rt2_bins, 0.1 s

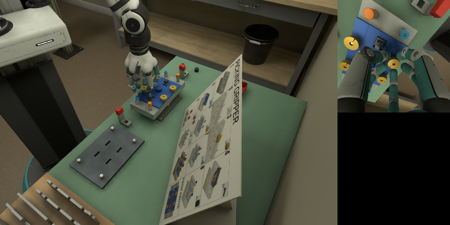R 380 365 88, 0 0 -100, -100 4 0, 31, tips 0 -23 146, 22 -7 147, 14 19 147, -14 19 147, -22 -7 146. Base. Camera 961 76 636, -56 38 -73, 58 82 -2

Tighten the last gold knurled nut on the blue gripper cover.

0 128 128 127 128 128 162 211 128 130 128 125 129 128 126 126 128 129 126 128 131 128 128 128 128 128
